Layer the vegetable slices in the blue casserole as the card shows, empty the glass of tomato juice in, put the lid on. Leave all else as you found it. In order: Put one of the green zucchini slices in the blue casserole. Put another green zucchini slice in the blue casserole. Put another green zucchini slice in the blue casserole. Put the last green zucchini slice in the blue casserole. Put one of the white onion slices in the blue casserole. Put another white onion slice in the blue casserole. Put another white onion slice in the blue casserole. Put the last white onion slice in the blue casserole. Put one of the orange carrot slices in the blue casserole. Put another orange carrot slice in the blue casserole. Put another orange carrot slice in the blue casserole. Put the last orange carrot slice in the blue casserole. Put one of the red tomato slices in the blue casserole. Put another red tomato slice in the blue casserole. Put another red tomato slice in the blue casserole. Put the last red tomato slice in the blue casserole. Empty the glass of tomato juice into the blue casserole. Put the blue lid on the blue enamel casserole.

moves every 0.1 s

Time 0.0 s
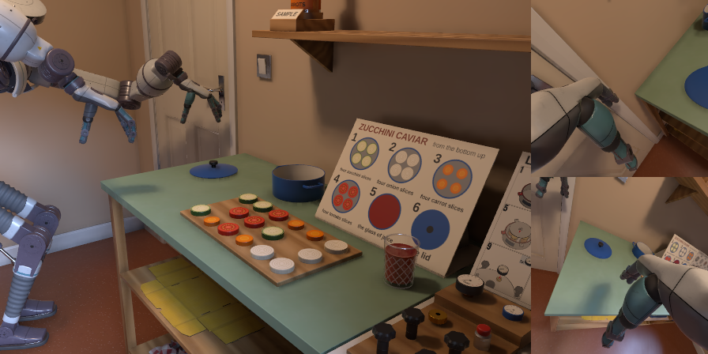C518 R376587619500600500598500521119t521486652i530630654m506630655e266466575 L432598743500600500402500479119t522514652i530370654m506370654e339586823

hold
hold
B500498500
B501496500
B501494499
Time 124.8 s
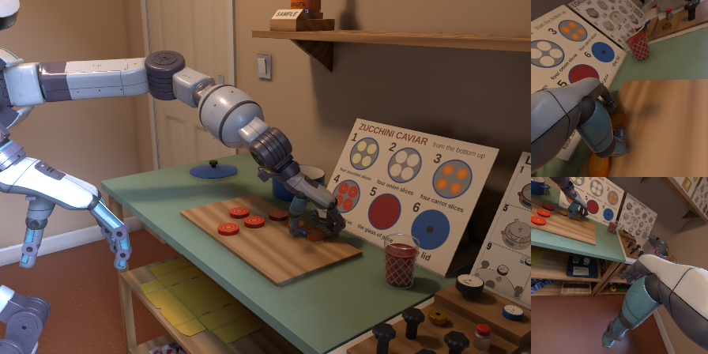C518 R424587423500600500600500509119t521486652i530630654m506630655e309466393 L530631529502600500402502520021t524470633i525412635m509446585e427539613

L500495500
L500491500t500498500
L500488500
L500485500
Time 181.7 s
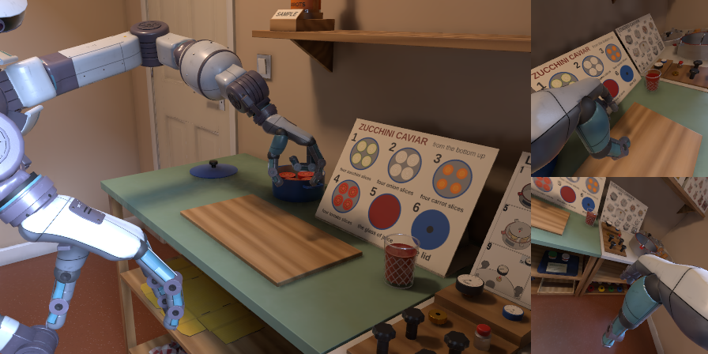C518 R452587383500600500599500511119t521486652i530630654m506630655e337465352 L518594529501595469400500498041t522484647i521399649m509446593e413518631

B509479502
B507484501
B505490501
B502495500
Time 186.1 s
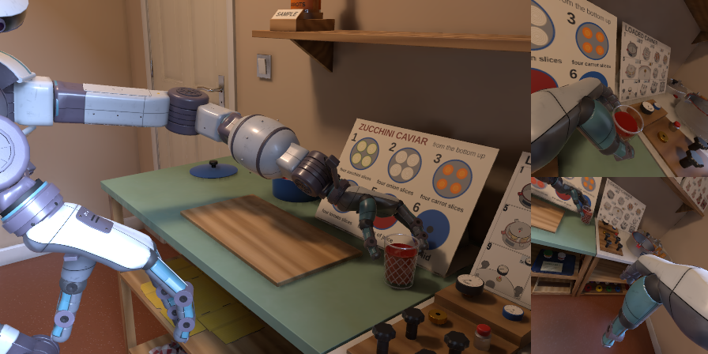C518 R455587378500600500599500512119t521486652i530630654m506630655e342465345 L570616482525562425405500469092t522499654i529386654m506386655e444561589

L505511486t500500499i500501500
L502506494t500501500m500501500
Lt500497500i500503500m500502500
L500500500t500498500i501500500m500501500
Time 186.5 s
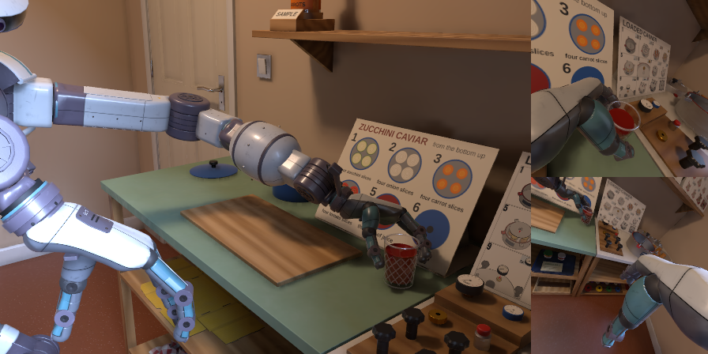C518 R455587378500600500599500512119t521486652i530630654m506630655e342465345 L571618480525562425405500468088t522497653i529389654m506387655e445564585

Li500499500
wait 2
Lt500497500i500505500m500503500
Lt500493500i500508500m500507500
Lt500490500i500511500m500510500
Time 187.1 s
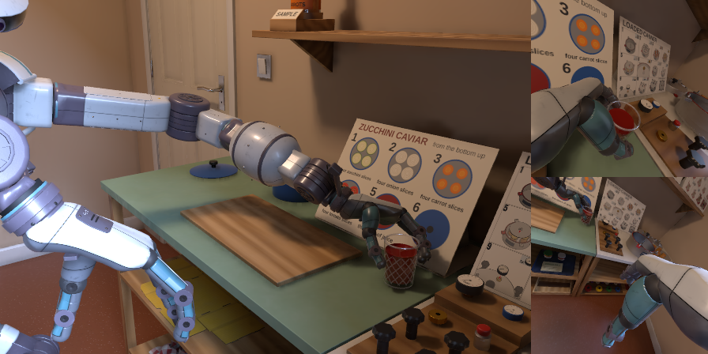C518 R455587378500600500599500512119t521486652i530630654m506630655e342465345 L571618480525562425405500468081t522493653i530392654m506391655e445565585

Lt499489500i500511500m500511500
Lt499489500i500511500m500511500
Lt500502500i500506500m500511500
Lt500504500i501500500m500501500
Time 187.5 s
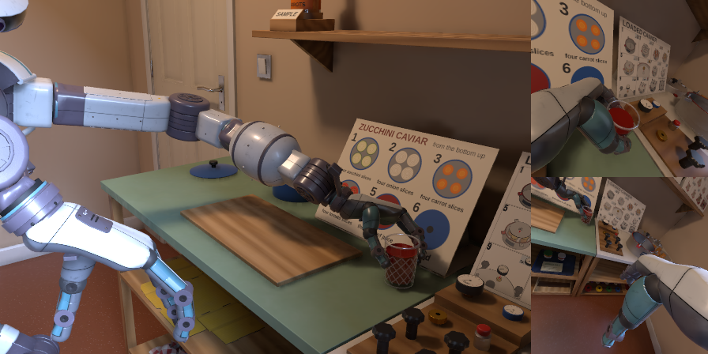C518 R455587378500600500599500512119t521486652i530630654m506630655e342465345 L571618480525562425405500468062t521485653i530404655m506403655e445565585

Lt500493499i500504499m500501499
Lt501481498i500510498m500504498
Lt501475497i500514498m500507498
L500494501m500508498e502491501
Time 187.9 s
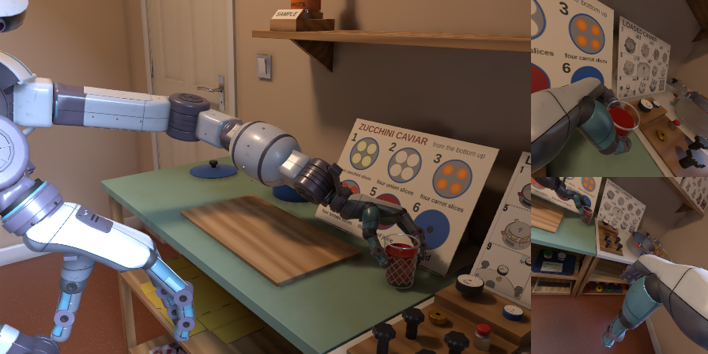C518 R455587378500600500599500512119t521486652i530630654m506630655e342465345 L571618480525562425405500468059t521484653i530406654m506403654e445565585

L500484501t502476497i500516498m500510498e502485503
L498472505
L494464511t503476497
L488462520501501500500
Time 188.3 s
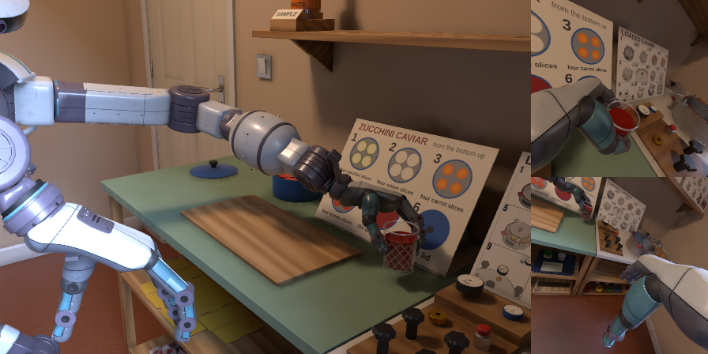C518 R456587378500600500599500512119t521486652i530630654m506630655e342465345 L570609482525561425405500468059t520484653i530406654m505404654e444558588

L484466530502501501500e487471532
L481472537e483472536
L479477541502500501500e479475538
L477480542e478479537
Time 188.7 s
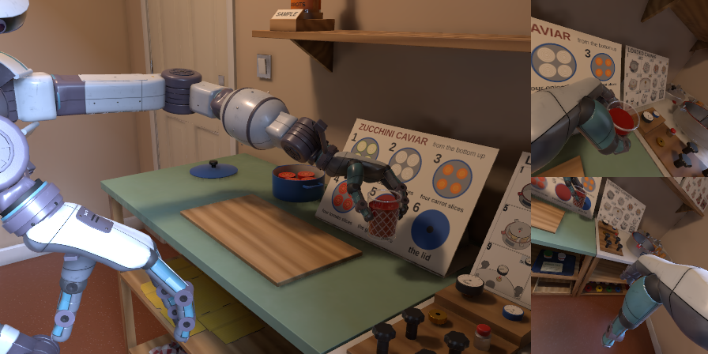C518 R455587378500600500599500512119t521486652i530630654m506630655e342465345 L562597497525564427405501468059t520484653i530407654m505404654e437548603

L476484543502501501500e476481536
L476490544e473485536
L476493545502501501500t504475496i499515497e471487535
L476498546e471490533
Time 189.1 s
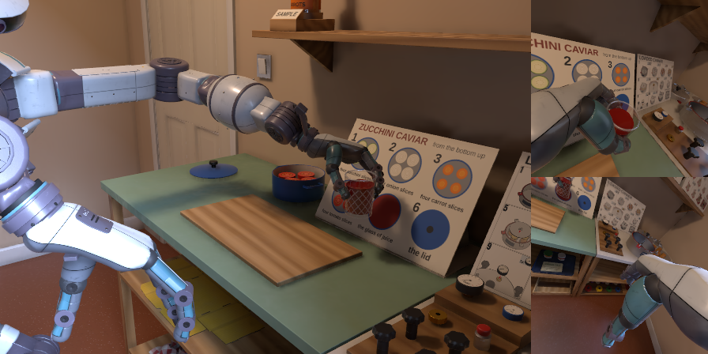C518 R455587378500600500599500512119t521486652i530630654m506630655e342465345 L553593515525566429405501468059t520484653i530406654m505404654e426542619

L476498546502500501500e470489531
L475500545e468489530
L476497545502501501500e468490528
L477499546e468491526
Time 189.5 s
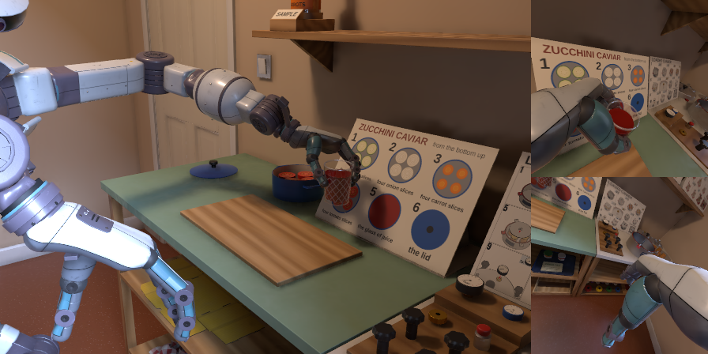C518 R455587378500600500599500512119t521486652i530630654m506630655e342465345 L543592534524567430405501468058t521484653i529406654m505404654e413539632

L478499546502501501500
L479498546502500501500
L480500547502500502500e468495521
L481500547e470494518
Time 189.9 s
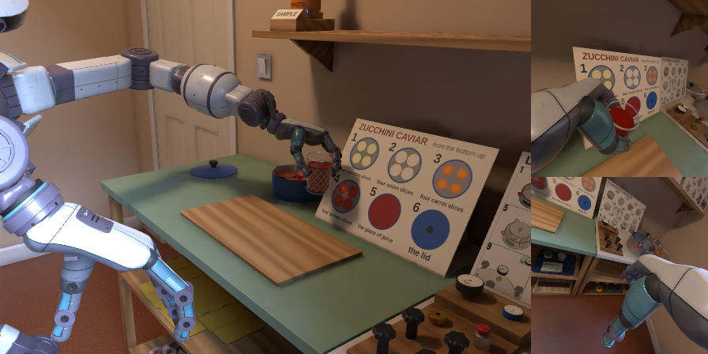C518 R455587378500600500599500512119t521486652i530630654m506630655e342465345 L534593554523570432405500468058t521484653i529406654m505404654e399537642

L483498548502501501500e470496517
L484498549e470499516
L486499549502500501500e472503514
L487499549502500501500e472505513
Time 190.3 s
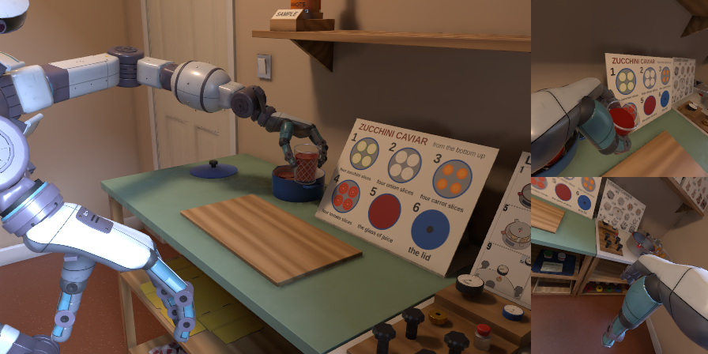C518 R455587378500600500599500512119t521486652i530630654m506630655e342465346 L527593575522571434405500468058t521484653i529406654m505404654e386536649

L488499549502500501500e475505511
L490500550502500501500e478505509
L491499550502500501500e479506508
L492499551e481507507
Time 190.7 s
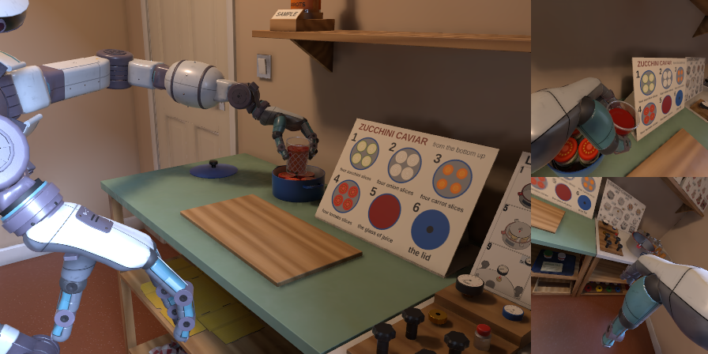C518 R455587378500600500599500512119t521486652i530630654m506630655e342465345 L523593596521573436405500469058t521484653i529406654m505404654e376539653

L494499550502500500500e486506505
L494500550502500501500
L495499550502500501500
L494500549502500501500t502474496i500516497m501510498
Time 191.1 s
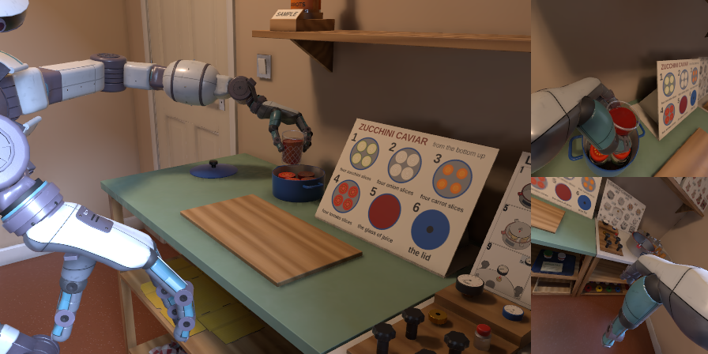C518 R455587378500600500599500512119t521486652i530630654m506630655e342465345 L521593617520575437405500469058t521484653i529406654m505404654e370542655

L495499544502500500500
L496499537
L497500527e499499501
Re499502500 L498499516501499500500
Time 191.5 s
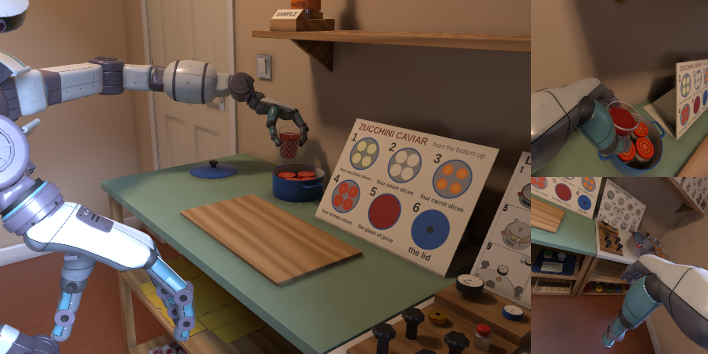C518 R455587378500600500599500512119t521486652i530630654m506630655e342465346 L519594633520576438405500469058t521484653i530406654m506404654e369544656

L499500506
hold
hold
hold
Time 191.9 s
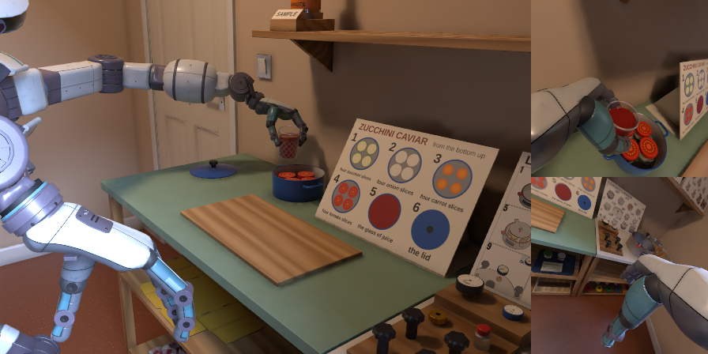C518 R455587378500600500599500512119t521486652i530630654m506630655e341465345 L519594635521576439405500468058t521484653i530406654m506404655e368543655

hold
hold
hold
hold
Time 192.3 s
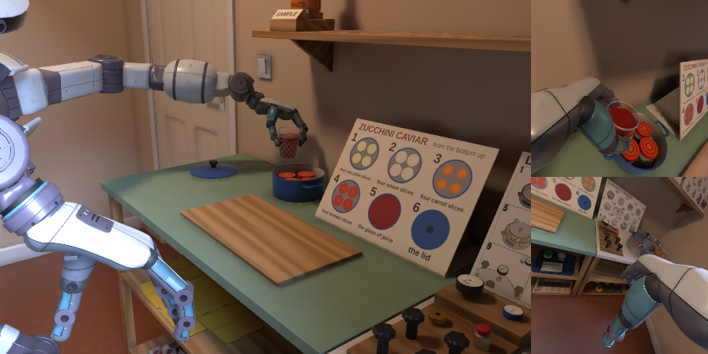C518 R455587378500600500599500512119t521486652i530630654m506630655e341465345 L519594635521576439405500468058t521484653i530406654m506404655e368543656

L499498500
hold
L499498500
hold
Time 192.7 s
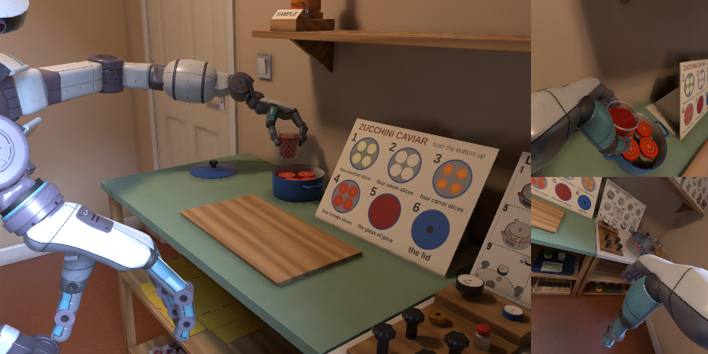C518 R455587378500600500599500512119t521486652i530630654m506630655e342465345 L519594635521576439405500468058t521484653i530406654m506404655e368543656

hold
L500497501506500502500
L500496502511500504500
L501494499513500505500
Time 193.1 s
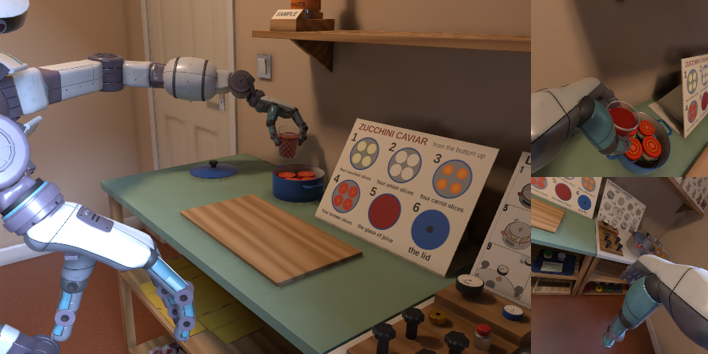C518 R455587378500600500599500512119t521486652i530630654m506630655e341465345 L519593636519581445405500468058t521484653i530406654m506404655e369541655

L500497497514501505500
L501497495514501505500
L502498494514500505500
L502498494513500504500
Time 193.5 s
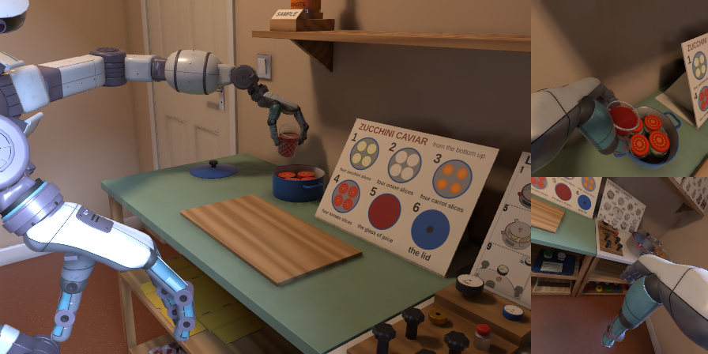C518 R455587378500600500599500512119t521486652i530630654m506630655e342465345 L519593635512592462405500469058t521484653i530406654m506404655e372536654

L502499495512500504500
L502499494512500504500
L502500494512500504500
L501500495511500504500
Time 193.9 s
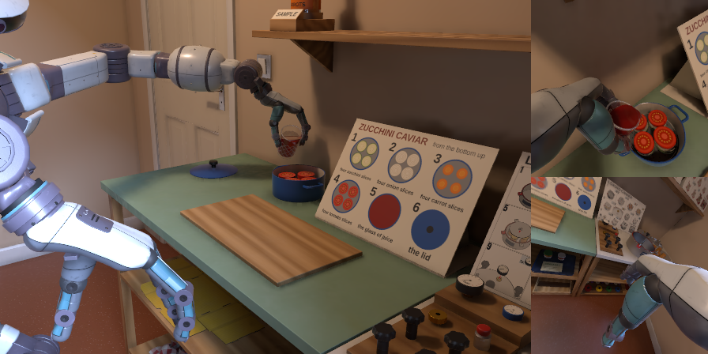C518 R455587378500600500599500512119t521486652i530630654m506630655e341465345 L519594633507597479405500468058t521484653i530406654m506404655e376533653

L501500496509500503500
L501501497509500503500
L500501497509500503500
L501501496509500504500
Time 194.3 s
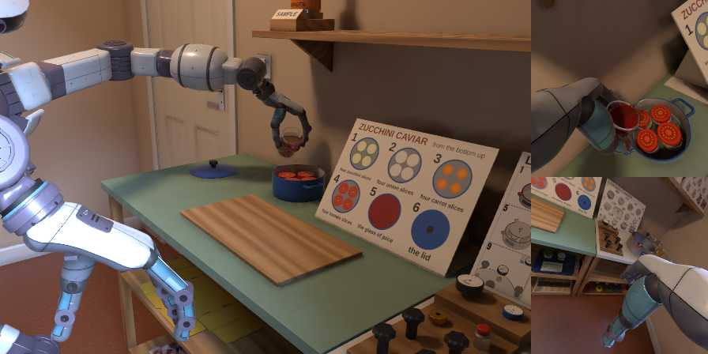C518 R455587378500600500599500512119t521486652i530630654m506630655e341465345 L520595633503600491405500468058t521484653i530406654m506404655e379531651

L501501496510500504500
L501501496510501503500
L501502496509500503500e509493495
L501503496509500503500e511492494
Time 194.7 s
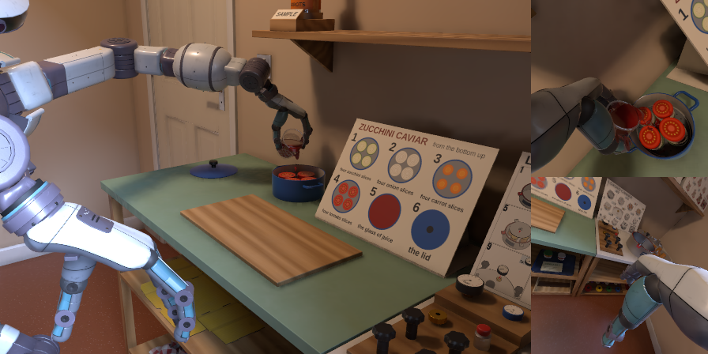C518 R455587378500600500599500512119t521486652i530630654m506630655e342465345 L520596632498600505405500468058t521484653i530406654m506404655e384529649

L501502496509500503500e511493494
L501502496510500504500e510495494
L502501495509500503500e513495493
L501502496509500503500e512494493
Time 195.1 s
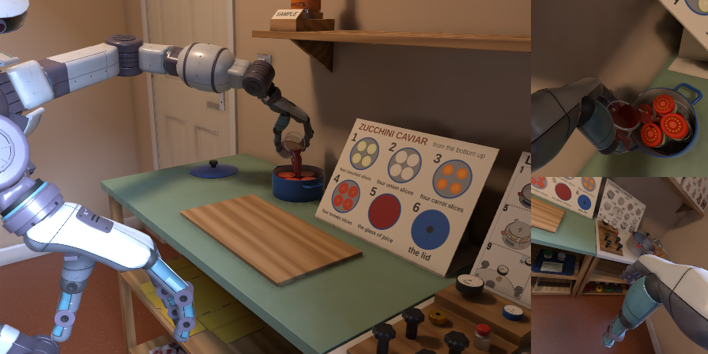C518 R455587378500600500599500512119t521486652i530630654m506630655e342465345 L520598631494598518405500468058t522484653i530406654m506404655e388527646

L501502497509500503500
L501503496510500504500
L501503496510500504500
L501504495509500503500
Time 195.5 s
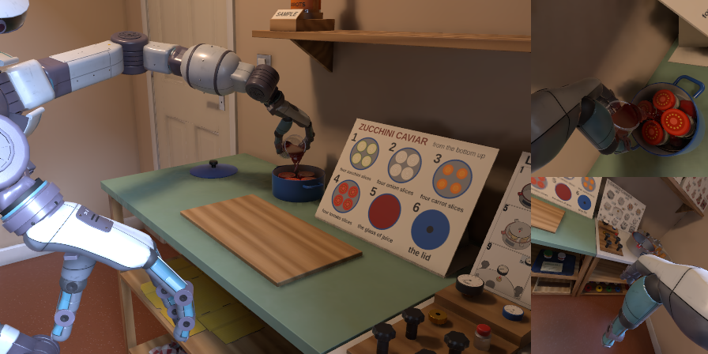C518 R455587378500600500599500512119t521486652i530630654m506630655e341465345 L521599630489594531405500468058t522484653i530406654m506404655e394525643

L501503495509500503500
L501502495509500503500
L501502495509500503500
L501500495510500504500e515493489
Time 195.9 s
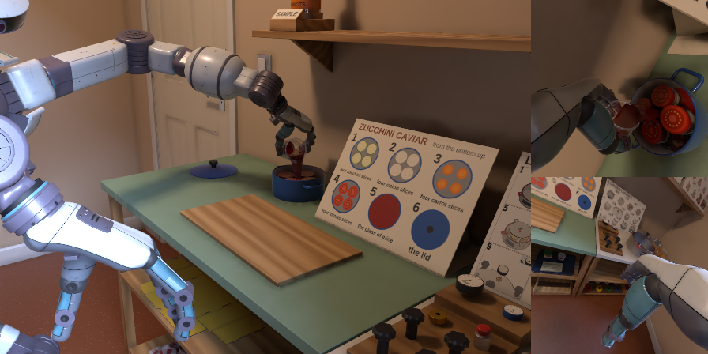C518 R455587378500600500599500512119t521486652i530630654m506630655e341465345 L521601629486589543405500468058t522484653i530406654m506404655e399524640

L502497494512501504500e517491487
L503495493512500504500e517491486
L502497493512500504500e517493486
L502496493512500504500
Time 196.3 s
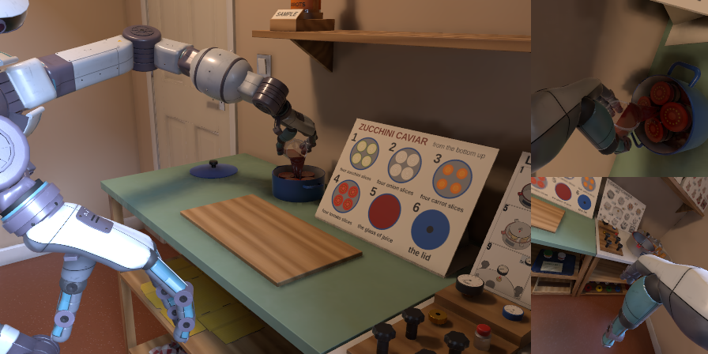C518 R455587378500600500599500512119t521486652i530630654m506630655e342465345 L522599627481580557405500469058t522484653i530406654m506404655e406521634

L502496493513500505500e518500486
L503497492515500505500e520509486
L503498491516500506500e522507483
L503498491516500506500e522499480
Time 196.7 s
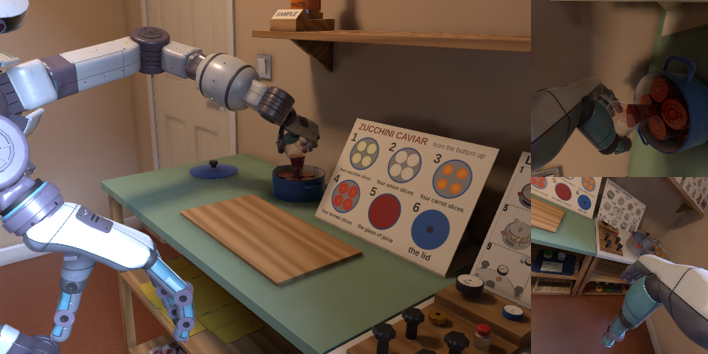C518 R455587378500600500599500512119t521486652i530630654m506630655e342465345 L522597625476565572405500468058t522484653i530406654m506404655e414523628

L503498491516500505500e521496479
L502499491514500505500e521498479
L502500493512500505500
L502499495510500503500
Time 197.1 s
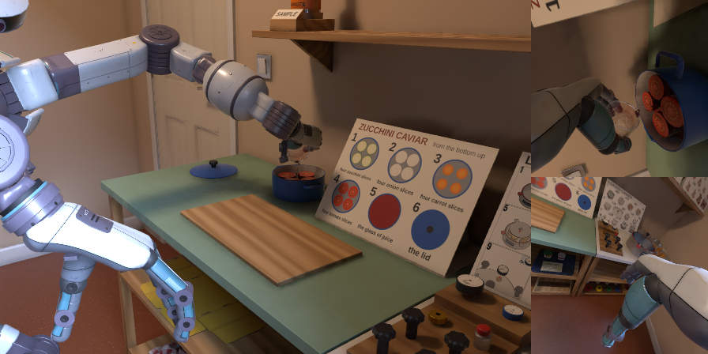C518 R455587378500600500599500512119t521486652i530630654m506630655e342465345 L523596622472548583405500469058t522484653i530406654m506404655e422522620

L501500496508500503500
L501499497505500502500
L501499498503500501500e503505498
Le501507501
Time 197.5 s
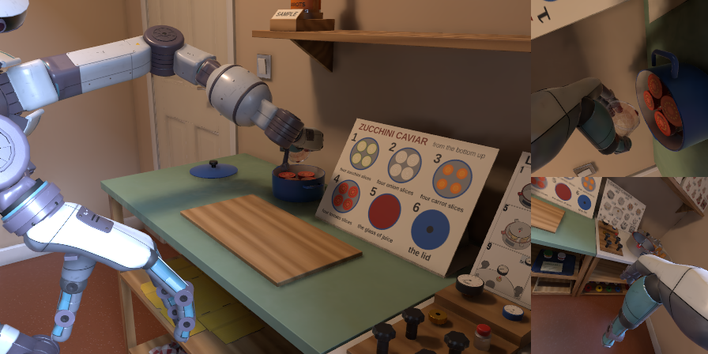C518 R455587378500600500599500512119t521486652i530630654m506630655e342465345 L524596621471540587405500468058t522484653i530406654m506404655e425523617

hold
hold
hold
hold
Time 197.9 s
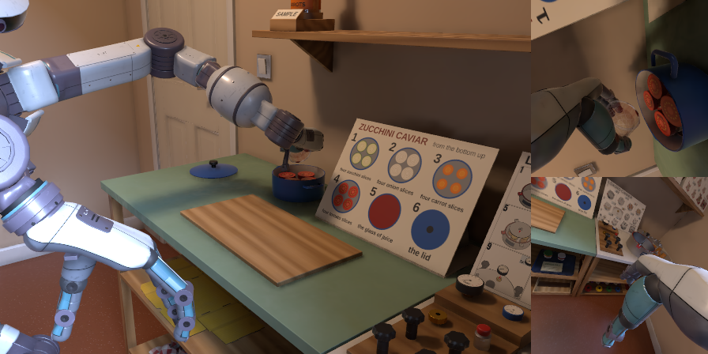C518 R455587378500600500599500512119t521486652i530630654m506630655e342465345 L524596621471539587405500468058t522484653i530406654m506404655e425524617

hold
hold
hold
hold
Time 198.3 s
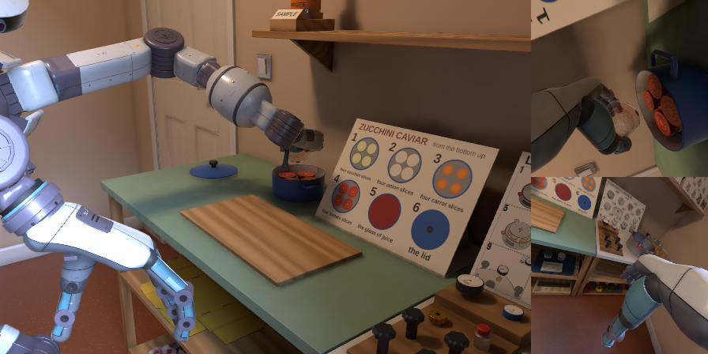C518 R455587378500600500599500512119t521486652i530630654m506630655e342465345 L524596621471539587405500468058t522484653i530406654m506404655e425524617

hold
hold
hold
hold
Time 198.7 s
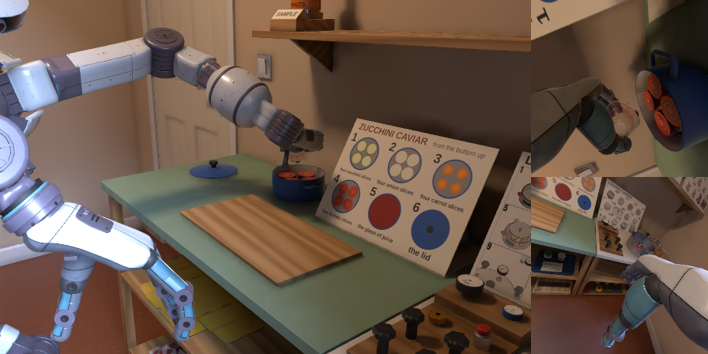C518 R455587378500600500599500512119t521486652i530630654m506630655e342465345 L524596621471539587405500468058t522484653i530406654m506404655e425524617

L498499503494500498500
L497499507488500496500
L496499510484500494500
L496500511482500494500e476501524
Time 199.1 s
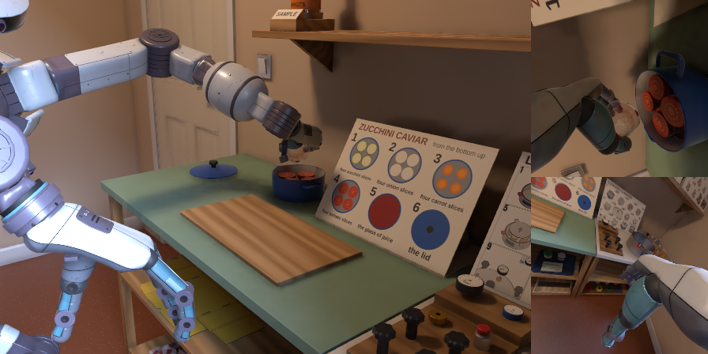C518 R455587378500600500599500512119t521486652i530630654m506630655e342465345 L523597623473553581405500469058t522484653i530406654m506404655e419524624

L496501511481500494500e474500524
L497501509482500494500
L497503509482500493500
L497503510482500493500
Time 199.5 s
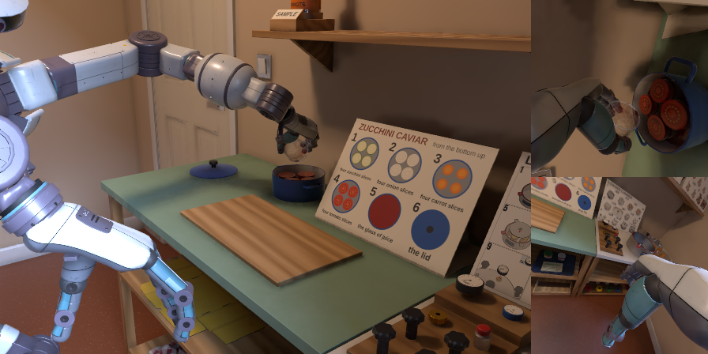C518 R455587378500600500599500512119t521486652i530630654m506630655e342465345 L522598626479574564405500469058t522484653i530406654m506404655e409525633

L496504511482500494500
L496503509482500494500
L497498508482500493500e473506518
L498494505482500494500e476503515
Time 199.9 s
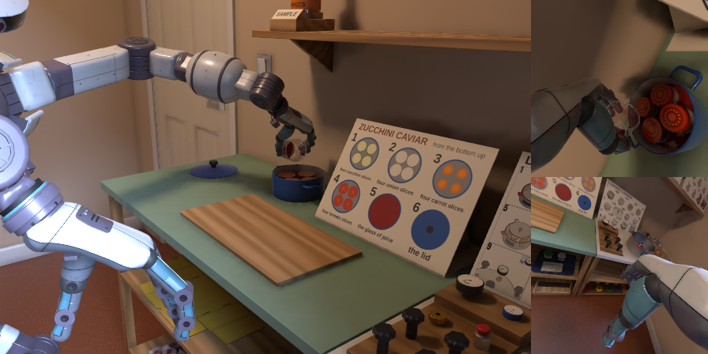C518 R455587378500600500599500512119t521486652i530630654m506630655e342465345 L521600629486590542405500469058t522484653i530406654m506404655e398529642

L499492492486500495500e485502509
L500492476490500496500e495500503
L501493460491500497500e503498498
L501491451489500497500e505499497
